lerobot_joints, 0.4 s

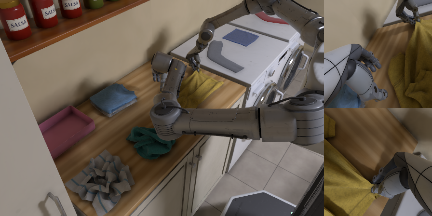R joints 83 60 -114 69 -72 39 -162, 681 -355 26, -34 -1 -94, 94 3 -34, 0, tips 17 42 135, 26 54 136, 8 55 137, -11 51 131. L joints 69 30 -69 88 57 -52 26, 724 -51 99, 3 -3 -100, -66 75 -4, 55, tips 13 -15 134, 25 -86 135, 6 -86 135, -12 -87 131. Torso joints 766. Base. Camera 128 864 915, 41 -63 -67, -84 -54 0
{"right_j1.pos": 83.5, "right_j2.pos": 60.3, "right_j3.pos": -113.9, "right_j4.pos": 68.8, "right_j5.pos": -71.6, "right_j6.pos": 39.4, "right_j7.pos": -161.9, "right_grip.pos": 0, "right_thumb_x.pos": 17.0, "right_thumb_y.pos": 42.1, "right_thumb_z.pos": 135.2, "right_index_x.pos": 26.2, "right_index_y.pos": 53.8, "right_index_z.pos": 135.6, "right_middle_x.pos": 7.8, "right_middle_y.pos": 54.8, "right_middle_z.pos": 136.9, "right_ring_x.pos": -11.2, "right_ring_y.pos": 51.3, "right_ring_z.pos": 131.3, "left_j1.pos": 68.6, "left_j2.pos": 29.8, "left_j3.pos": -68.7, "left_j4.pos": 87.9, "left_j5.pos": 57.4, "left_j6.pos": -51.6, "left_j7.pos": 26.2, "left_grip.pos": 53, "left_thumb_x.pos": 12.7, "left_thumb_y.pos": -15.1, "left_thumb_z.pos": 134.4, "left_index_x.pos": 25.2, "left_index_y.pos": -86.0, "left_index_z.pos": 135.4, "left_middle_x.pos": 6.2, "left_middle_y.pos": -86.3, "left_middle_z.pos": 135.3, "left_ring_x.pos": -11.5, "left_ring_y.pos": -87.0, "left_ring_z.pos": 131.3, "t1.pos": 766.1, "forward.pos": 0.0, "left.pos": 0.0, "turn_left.pos": 0.0}

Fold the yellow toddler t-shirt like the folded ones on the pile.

{"right_j1.pos": 83.5, "right_j2.pos": 60.3, "right_j3.pos": -114.0, "right_j4.pos": 68.8, "right_j5.pos": -71.7, "right_j6.pos": 39.4, "right_j7.pos": -161.8, "right_grip.pos": 0, "right_thumb_x.pos": 22.8, "right_thumb_y.pos": 83.8, "right_thumb_z.pos": 112.6, "right_index_x.pos": 17.8, "right_index_y.pos": 30.1, "right_index_z.pos": 123.8, "right_middle_x.pos": 5.0, "right_middle_y.pos": 39.5, "right_middle_z.pos": 128.0, "right_ring_x.pos": -11.3, "right_ring_y.pos": 51.2, "right_ring_z.pos": 131.2, "left_j1.pos": 70.9, "left_j2.pos": 23.0, "left_j3.pos": -70.1, "left_j4.pos": 77.8, "left_j5.pos": 64.8, "left_j6.pos": -48.1, "left_j7.pos": 13.8, "left_grip.pos": 53, "left_thumb_x.pos": 12.6, "left_thumb_y.pos": -15.1, "left_thumb_z.pos": 134.4, "left_index_x.pos": 24.7, "left_index_y.pos": -85.4, "left_index_z.pos": 135.4, "left_middle_x.pos": 6.2, "left_middle_y.pos": -87.0, "left_middle_z.pos": 135.3, "left_ring_x.pos": -11.5, "left_ring_y.pos": -86.8, "left_ring_z.pos": 131.3, "t1.pos": 766.1, "forward.pos": 0.0, "left.pos": 0.0, "turn_left.pos": 0.0}
